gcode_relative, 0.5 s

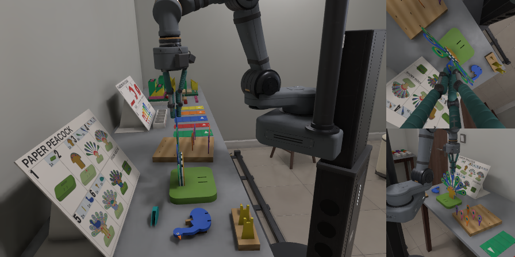R 307 394 261, 0 0 -100, -70 -71 0, 8. Base. Camera -268 940 476, 64 -70 -32, -75 -66 -4

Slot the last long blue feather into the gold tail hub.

G91 G1 X0.3 Y0.3 Z-9.9 A0.0 B0.0 C-0.3 S6.3
